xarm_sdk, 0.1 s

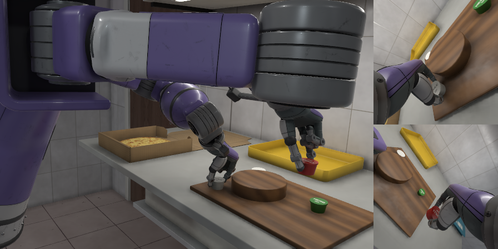R 511 -205 173, 11 -29 -95, 94 35 0, 21, tips 15 22 124, 15 71 126, 7 45 62, -10 43 56. L 479 75 35, -8 30 -95, -97 -26 0, 22, tips 15 -21 125, 15 -73 126, 6 -43 74, -10 -40 66. Base. Camera 6 -700 381, 42 88 -21, 90 -43 3
right.set_servo_cartesian([510.7, -205.1, 172.6, -180.0, 18.1, 110.2])
right.set_gripper_position(185)
right.move_thumb(14.9, 22.0, 124.3)
right.move_index(15.2, 70.7, 125.5)
right.move_middle(6.5, 45.0, 62.2)
right.move_ring(-10.1, 42.9, 55.7)
left.set_servo_cartesian([478.9, 74.6, 35.0, -179.9, 18.2, -75.0])
left.set_gripper_position(195)
left.move_thumb(14.9, -20.9, 124.7)
left.move_index(15.2, -72.7, 125.8)
left.move_middle(5.9, -43.3, 74.4)
left.move_ring(-9.7, -39.8, 66.2)
base.move(0.0, 0.0, 0.0)

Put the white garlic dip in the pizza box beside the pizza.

right.set_servo_cartesian([510.5, -204.9, 172.5, -180.0, 18.1, 110.2])
right.set_gripper_position(51)
right.move_thumb(15.2, 33.4, 122.3)
right.move_index(16.5, 59.0, 123.2)
right.move_ring(-10.1, 42.4, 56.0)
left.set_servo_cartesian([479.0, 74.6, 35.2, -179.8, 18.2, -75.0])
left.set_gripper_position(64)
left.move_thumb(15.4, -22.5, 124.2)
left.move_index(15.3, -68.9, 125.7)
left.move_middle(5.9, -44.0, 74.0)
left.move_ring(-9.7, -39.7, 66.2)
base.move(0.0, 0.2, 0.0)
